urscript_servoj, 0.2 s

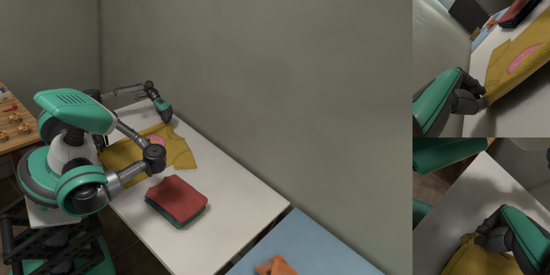R joints 113 -7 -89 105 95 -67 7, 249 202 61, 7 -26 -96, -26 93 -27, 0, tips 15 40 125, 22 52 126, 2 50 126, -12 47 122, -27 49 109. L joints 87 54 -63 54 131 -76 -87, 652 324 63, 23 -32 -92, -21 91 -36, 0, tips 15 -39 126, 22 -55 127, 3 -52 127, -12 -47 122, -28 -49 109. Torso joints 141. Base. Camera -71 -1031 1197, 48 63 -61, 86 -48 18
servoj([1.9687, -0.1204, -1.5540, 1.8270, 1.6563, -1.1637, 0.1140]) # right
rq_move(255) # right
set_thumb([0.015, 0.040, 0.125]) # right
set_index([0.022, 0.052, 0.126]) # right
set_middle([0.002, 0.050, 0.126]) # right
set_ring([-0.012, 0.047, 0.122]) # right
set_little([-0.027, 0.049, 0.109]) # right
servoj([1.5172, 0.9400, -1.1026, 0.9463, 2.2917, -1.3241, -1.5165]) # left
rq_move(255) # left
set_thumb([0.015, -0.039, 0.126]) # left
set_index([0.022, -0.055, 0.127]) # left
set_middle([0.003, -0.052, 0.127]) # left
set_ring([-0.012, -0.047, 0.122]) # left
set_little([-0.028, -0.049, 0.109]) # left
set_torso([0.141])
set_base([0.000, 0.000, 0.0000])

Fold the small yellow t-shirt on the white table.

servoj([1.9760, -0.1802, -1.5826, 1.7715, 1.6582, -1.1469, 0.1158]) # right
set_thumb([0.021, 0.083, 0.099]) # right
set_index([0.019, 0.027, 0.114]) # right
set_middle([0.006, 0.037, 0.118]) # right
set_ring([-0.012, 0.048, 0.122]) # right
servoj([1.4877, 0.9430, -1.0861, 0.9006, 2.3212, -1.3493, -1.5720]) # left
set_thumb([0.021, -0.084, 0.100]) # left
set_index([0.019, -0.029, 0.114]) # left
set_middle([0.005, -0.036, 0.118]) # left
set_little([-0.028, -0.050, 0.109]) # left
set_base([0.000, 0.000, 0.0001])
